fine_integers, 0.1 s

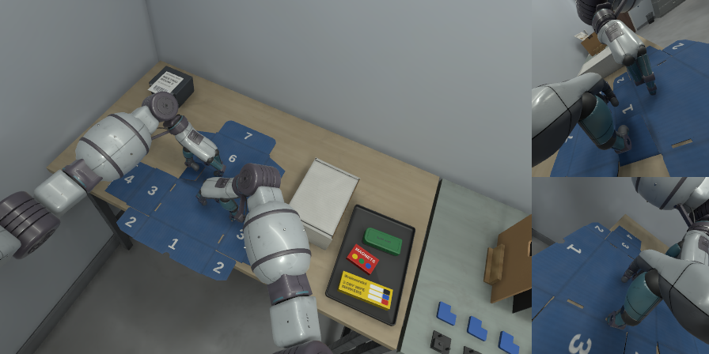R 702 57 22, 0 1 -100, -1 100 1, 54, tips 21 6 153, 21 108 155, 9 54 89. L 796 153 37, 1 -13 -99, -9 99 -13, 32, tips 24 -23 138, 24 -95 140, 8 -54 93. Base. Camera 284 -232 987, 52 18 -84, 45 -89 8
70217,5729,2241,161,-31413,-99,5418,2132,646,15309,2082,10767,15475,889,5441,8875,79580,15308,3674,-1456,31258,-2061,3151,2444,-2267,13845,2370,-9500,14023,845,-5415,9287,0,0,0

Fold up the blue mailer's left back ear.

70104,5570,720,155,-31366,-274,5136,2177,891,15328,2111,10683,15475,890,5442,8987,79733,14613,1273,-1466,31243,-2125,3441,2306,-1948,13891,2366,-9564,14043,845,-5481,9273,1,2,-4
